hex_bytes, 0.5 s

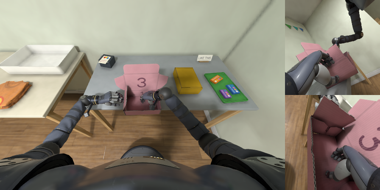R 32 615 353, 0 100 0, -81 0 58, 48, tips 15 16 124, 21 80 125, 4 79 125, -12 81 122, -27 82 110. L -154 565 330, 79 61 7, -61 79 -5, 43, tips 15 -17 124, 21 -75 125, 4 -76 125, -12 -76 122, -28 -79 109. Base. Head 0 55. Camera 1392, 0 82 58, 100 0 0

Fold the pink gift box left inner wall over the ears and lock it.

8008008008008008007397FF7DA8068008008007FE8198058008008008008008007F26609035D492F910B7280D74D7EE7FF83C7F98008287FE8008288017FF837800800800800800800
